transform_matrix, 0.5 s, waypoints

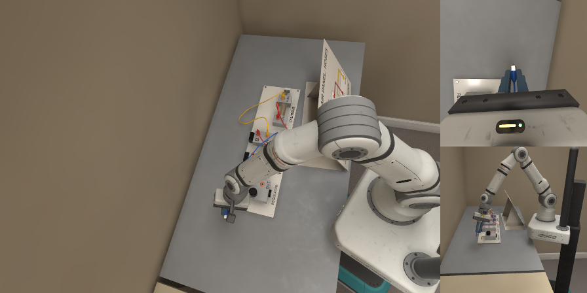R 479 347 980, 12 38 -92, 80 51 32, 12. Base. Camera 229 406 1940, 39 -23 -89, -78 -60 -19
matrix: -0.584 0.802 0.124 0.479 0.775 0.506 0.379 0.347 0.241 0.318 -0.917 0.980; gripper: 0.012
base: 0.000 0.000 0.000

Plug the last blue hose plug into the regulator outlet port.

matrix: -0.719 0.590 0.366 0.461 0.632 0.775 -0.007 0.265 -0.288 0.227 -0.930 0.993; gripper: 0.000
